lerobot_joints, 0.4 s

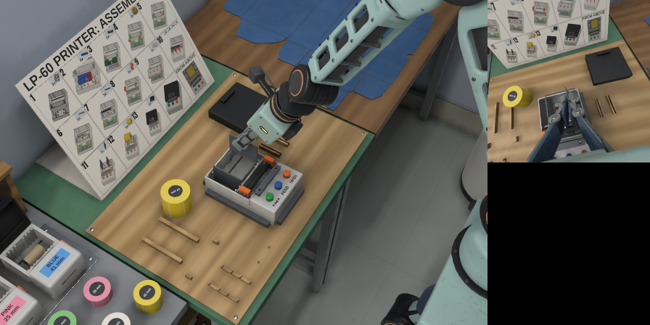R joints 26 32 18 124 35 -6 -48, 558 -67 96, 51 -1 -86, -2 -100 0, 2. Torso joints 400. Base. Camera 120 628 1093, 32 -52 -79, -85 -53 0
{"j1.pos": 25.5, "j2.pos": 32.1, "j3.pos": 18.3, "j4.pos": 124.4, "j5.pos": 35.5, "j6.pos": -6.4, "j7.pos": -47.8, "grip.pos": 1, "t1.pos": 399.6, "forward.pos": 0.0, "left.pos": 0.0, "turn_left.pos": 0.0}

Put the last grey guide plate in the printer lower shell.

{"j1.pos": 26.6, "j2.pos": 33.9, "j3.pos": 19.7, "j4.pos": 124.4, "j5.pos": 34.4, "j6.pos": -8.3, "j7.pos": -47.5, "grip.pos": 0, "t1.pos": 399.6, "forward.pos": 0.0, "left.pos": 0.0, "turn_left.pos": 0.0}
